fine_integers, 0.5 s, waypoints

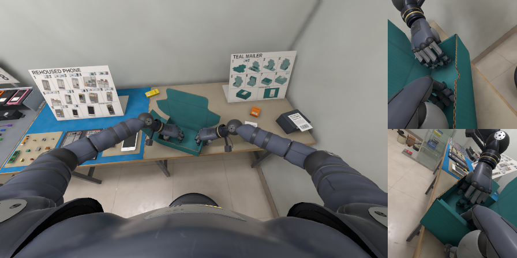R 444 -41 843, -1 15 -99, 14 98 15, 12, tips 13 35 124, 21 62 125, 4 61 125, -13 60 121, -28 75 109. L 464 120 840, 1 -1 -100, -10 100 -1, 42, tips 15 -18 124, 21 -76 126, 4 -75 125, -12 -76 122, -27 -78 109. Base. Head 1 57. Camera 119 1 1508, 54 1 -84, 2 -100 0
44423,-4113,84326,-2140,-31081,-2390,1186,1345,3452,12366,2109,6181,12499,396,6094,12487,-1252,5991,12135,-2767,7471,10886,46402,11956,83975,-1516,31251,-104,4246,1510,-1802,12422,2087,-7557,12575,408,-7538,12537,-1225,-7555,12155,-2738,-7775,10937,0,0,0,186,9998

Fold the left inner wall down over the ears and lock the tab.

44422,-3953,84078,-2347,-31094,-561,5725,1458,1064,12381,2108,8262,12502,395,8313,12490,-1256,8367,12170,-2797,9123,10873,46200,12061,83544,-1495,31296,5,4266,1626,-1810,12422,2189,-7589,12620,414,-7493,12579,-1227,-7539,12152,-2738,-7746,10935,-2,0,0,157,9983
